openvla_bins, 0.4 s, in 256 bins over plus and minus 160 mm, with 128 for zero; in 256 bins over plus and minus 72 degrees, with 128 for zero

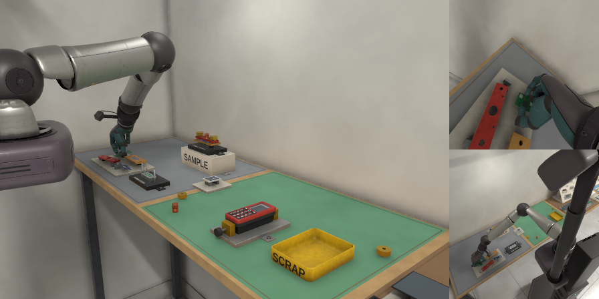R -392 22 1373, 1 97 25, -59 -20 78, 16, tips 17 25 107, 17 68 108, 6 43 74, -10 40 66, -21 39 60. Base. Camera 379, -1 -97 -25

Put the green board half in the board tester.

128 128 128 128 128 128 33 128 130 127 129 126 127 128 128 126 128 128 126 127 128 126 128 128 128
